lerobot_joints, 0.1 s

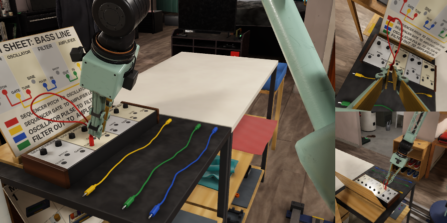R joints -46 38 123 -53 -12 -2, 529 595 936, 18 42 -89, 95 16 27, 11. Torso joints 155. Camera -61 94 1298, 82 42 -40, 45 -90 -2
{"j1.pos": -46.0, "j2.pos": 38.0, "j3.pos": 123.2, "j4.pos": -53.2, "j5.pos": -11.6, "j6.pos": -1.7, "grip.pos": 6, "t1.pos": 155.0}

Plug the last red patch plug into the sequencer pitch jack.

{"j1.pos": -44.2, "j2.pos": 39.1, "j3.pos": 126.3, "j4.pos": -55.3, "j5.pos": -23.2, "j6.pos": 7.6, "grip.pos": 0, "t1.pos": 155.0}
